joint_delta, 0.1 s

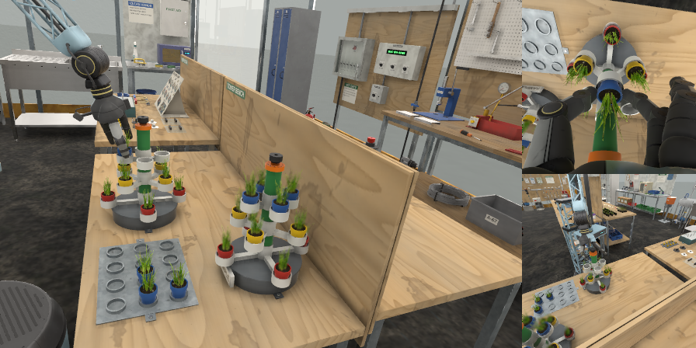R joints 53 8 15 131 7 26 -114, 477 -314 1018, 26 -10 -96, 36 93 0, 40, tips 0 -32 176, 30 107 170, 0 31 178, -30 108 170. Torso joints 475. Camera -15 -1368 1408, 69 62 -37, 69 -72 10

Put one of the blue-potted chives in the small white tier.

R499501500501499497501501t500499500i500502500m500501500r500501500
